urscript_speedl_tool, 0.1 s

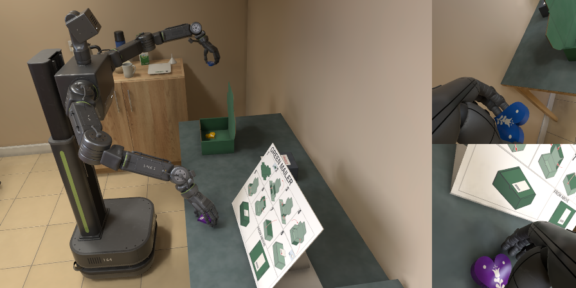R -63 890 908, 0 100 0, 88 0 -47, 64, tips 12 1 104, 18 77 106, 3 78 105, -10 78 102, -22 76 91. L -46 626 1890, 0 100 0, -88 0 47, 43, tips 13 -11 105, 18 -66 105, 3 -68 105, -11 -60 102, -23 -62 92. Base. Camera 1662, -2 53 85, 100 3 0

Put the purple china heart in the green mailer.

speedl(in_tool([0.000, 0.000, 0.000, 0.00, 0.00, 0.00]), a=5) # right
rq_move(82) # right
set_thumb([0.000, 0.000, 0.000]) # right
set_index([0.000, 0.000, 0.000]) # right
set_middle([0.000, 0.000, 0.000]) # right
set_ring([0.000, 0.000, 0.000]) # right
set_little([0.000, 0.000, 0.000]) # right
speedl(in_tool([0.000, 0.000, 0.000, 0.00, 0.00, 0.00]), a=5) # left
rq_move(165) # left
set_thumb([0.000, 0.000, 0.000]) # left
set_index([0.000, 0.000, 0.000]) # left
set_middle([0.000, 0.000, 0.000]) # left
set_ring([0.000, 0.000, 0.000]) # left
set_little([0.000, 0.000, 0.000]) # left
set_base([0.000, 0.000, 0.00])
